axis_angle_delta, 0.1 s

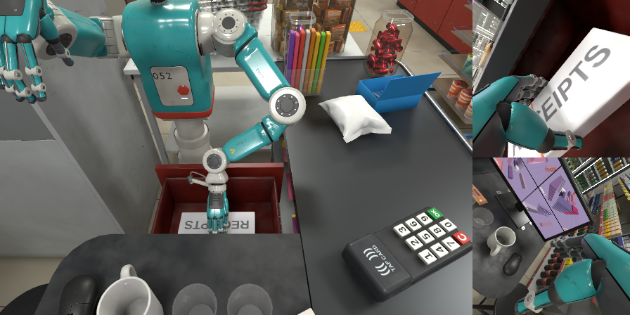R 414 -34 1202, 0 0 -100, 100 0 0, 63, tips 10 -8 81, 14 69 82, 3 70 83, -8 70 80, -19 69 68. L 342 105 746, 9 0 -100, -100 1 -9, 63, tips 10 2 82, 14 -73 80, 3 -73 80, -8 -74 78, -19 -69 67. Camera 700 192 1359, -69 -5 -72, -2 100 -4

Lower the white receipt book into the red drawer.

right position: 0.0 0.0 0.0; rotation: 0.68 -0.73 -0.09 0.1
left position: 0.1 0.0 -4.8; rotation: -0.25 -0.94 0.22 0.1; gripper: 5.0; thumb: 0.3 -4.8 -1.3; index: -0.1 3.3 0.1; middle: 0.0 1.5 0.1; ring: 0.1 0.9 0.2; little: 0.0 0.0 0.0
